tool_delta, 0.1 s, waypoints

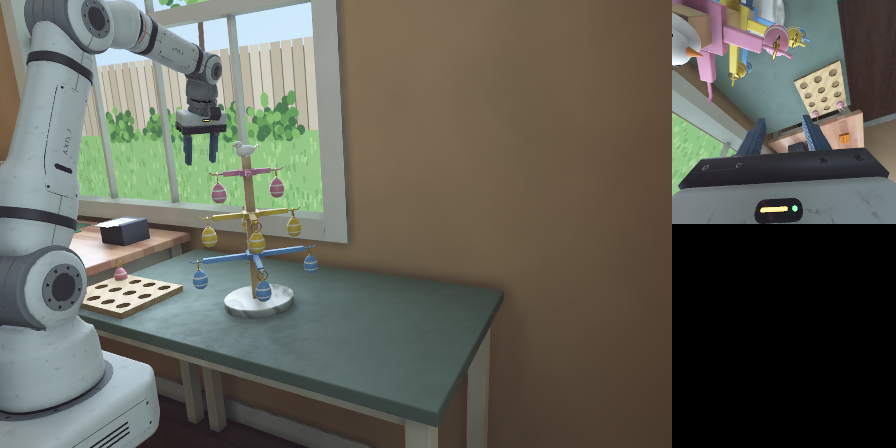R -346 109 1193, -21 94 26, -78 -1 -62, 52. Camera 487, -1 24 97, 100 5 0

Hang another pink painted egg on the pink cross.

R462531577509503528500
